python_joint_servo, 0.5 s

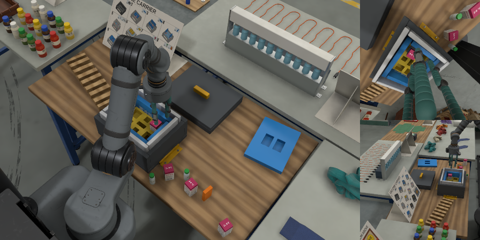R joints -20 -2 29 116 -10 40 20, 518 179 199, 1 0 -100, -15 -99 0, 45. Torso joints 815. Base. Camera -87 -429 1345, 45 38 -81, 66 -75 2
arm.servo_j([-0.352, -0.029, 0.509, 2.027, -0.179, 0.691, 0.351])
arm.gripper.move(0.045)
torso.move(0.815)
base.move(0.000, 0.000, 0.000)

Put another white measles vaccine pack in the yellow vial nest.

arm.servo_j([-0.177, 0.015, 0.471, 2.350, -0.104, 0.369, 0.168])
arm.gripper.move(0.048)
